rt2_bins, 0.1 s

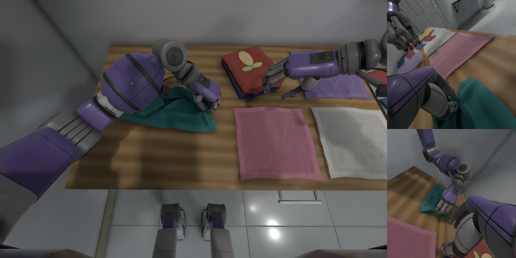R 428 -232 903, 6 20 -98, 27 94 20, 40, tips 15 19 124, 21 74 125, 4 74 125, -13 75 122. L 443 -40 794, 1 1 -100, 16 99 1, 2, tips 18 -42 122, 22 -60 126, 4 -59 126, -13 -52 122. Base. Head 0 66. Camera 155 0 1262, 41 0 -91, 0 -100 0

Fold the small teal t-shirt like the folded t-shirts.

0 128 128 128 128 128 128 148 128 128 128 128 128 128 128 128 128 128 128 128 128 130 131 126 128 128 255 128 128 128 128 128 128 128 128 128 128 128 128 128 128 128 128 128
